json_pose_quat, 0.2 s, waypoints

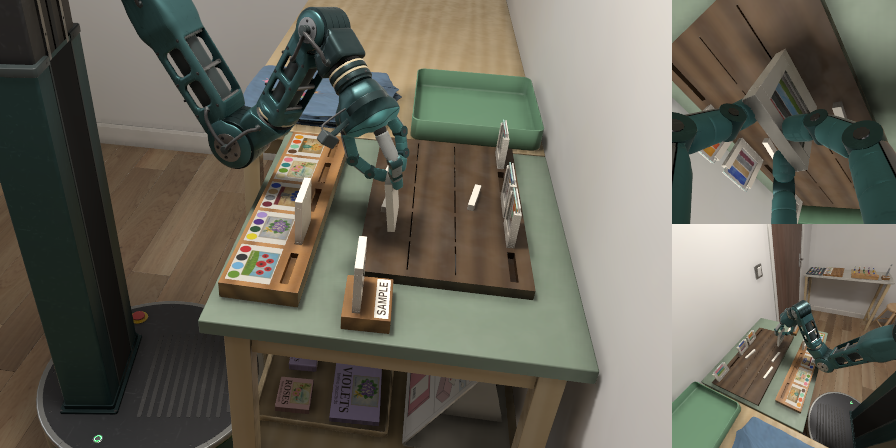R 494 -213 132, 37 -3 -93, -30 94 -15, 28, tips 0 -29 153, 6 4 147, -26 15 153. Base. Camera 376 -1119 649, 4 83 -56, 100 -2 3
{"arm": {"position": [0.494, -0.213, 0.132], "rotation": [0.185, -0.165, 0.968, -0.048], "gripper": 0.028, "thumb": [0.000, -0.029, 0.153], "index": [0.006, 0.004, 0.147], "middle": [-0.026, 0.015, 0.153]}, "base": [0.000, 0.000, 0.000]}

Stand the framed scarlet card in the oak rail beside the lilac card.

{"arm": {"position": [0.453, -0.251, 0.132], "rotation": [0.190, -0.165, 0.966, -0.049], "gripper": 0.013, "thumb": [0.000, -0.022, 0.150], "index": [-0.011, -0.007, 0.133], "middle": [-0.017, 0.009, 0.149]}}
